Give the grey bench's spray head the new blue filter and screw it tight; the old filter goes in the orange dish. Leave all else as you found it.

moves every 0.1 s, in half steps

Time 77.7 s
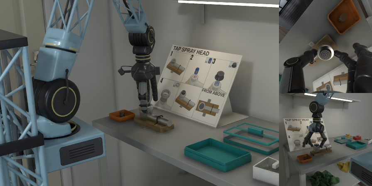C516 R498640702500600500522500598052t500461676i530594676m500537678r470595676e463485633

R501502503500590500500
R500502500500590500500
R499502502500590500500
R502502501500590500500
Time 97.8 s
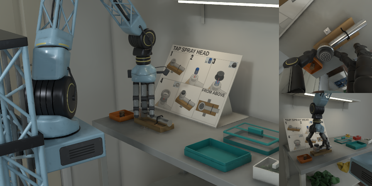C516 R499642702500600500491500400052t500460676i530597676m500536678r470597676e442488648

R500500500500496500500
hold
hold
hold
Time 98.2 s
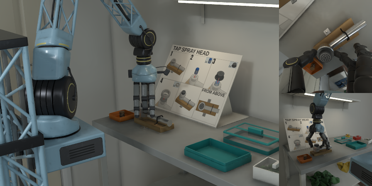C516 R499642702500600500492500400052t500461676i530597676m500536678r470597676e442488648

hold
R496498500500492500500t500517496i500499500m500474493
R496498500500484500500t500506499m500491498
R496498500500486500500t500499500i500501500m500500501
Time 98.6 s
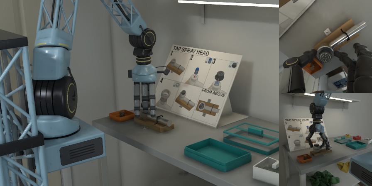C516 R499642702501600500494500400052t500460676i530596676m500536678r470597676e442487648

R496494500500490500500i500501500m500501500
R496480498t500499500
R499464497502494501500m500500499
R501452498507484503500t500497500m500502499
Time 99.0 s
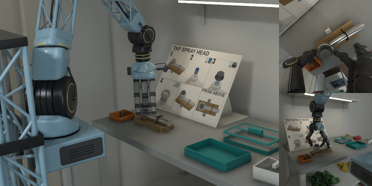C516 R499639702501600500500500400056t500459676i530597676m500538678r470597676e441486645

R501450498512470503500t500493500i500511494m500507500r500511494
R500458496519460502500t500490500i500516490m500510500r500517490
R499468497524454499500t500490500i500516490m500510500r500520487
R502474496525452498500i500515489m500507500r500514490
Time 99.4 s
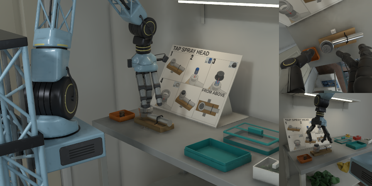C516 R498630702498599511524511404069t500452676i530608669m500545678r470609669e443480631

R500478496523452497500i500513490r500511491
R499480497522456494500i500510492r500508494
R499482497522458494500
R501480498522458494500
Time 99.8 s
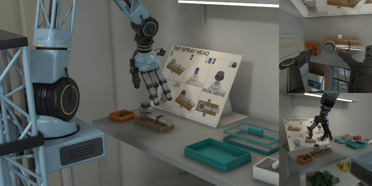C516 R498625702495596527556525421079t500447676i530623658m500550678r470623659e445478621

R501482498523460492500r500501499
R499482497524462489500i500501499r500501499
R499484497524462489500
R499484497523462488500
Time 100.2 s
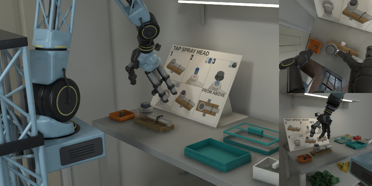C516 R498621702491590542581532450079t500447676i530624657m500550678r470624657e446476615

R501484498523462486500
R499484497525464482500
R499484497525464482500
R499484497525466482500
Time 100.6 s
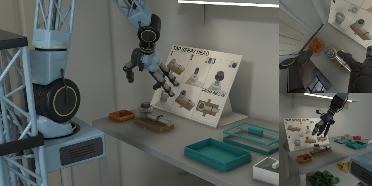C516 R498617702488583555594527481079t500447676i530625657m500550678r470624657e446476611

R501484498526466481500
R499484497527466477500
R499484497527466477500
R501486498527470479500
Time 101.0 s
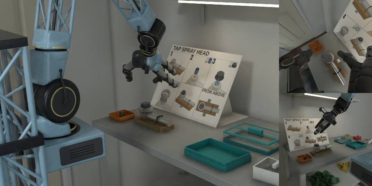C516 R497613701485573567599512510079t500447676i530625657m500550678r470624657e447476609

R501488498524474480500
R498492499514484487500
hold
R500500500
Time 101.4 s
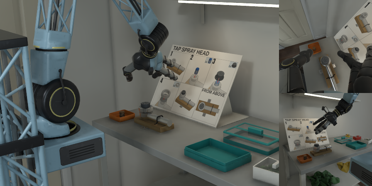C516 R497611701483567572597500523079t500447676i530625657m500550678r470624657e449476608

hold
hold
hold
hold
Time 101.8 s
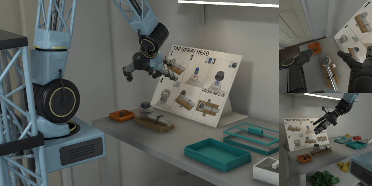C516 R497611701483567572597500523079t500447676i530625657m500550678r470624657e449476608

hold
hold
hold
hold
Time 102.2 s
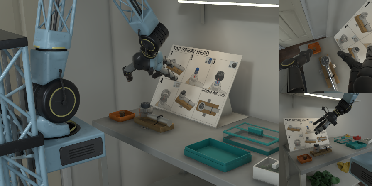C516 R497611701483567572597500523079t500447676i530625657m500550678r470624657e449476608

done
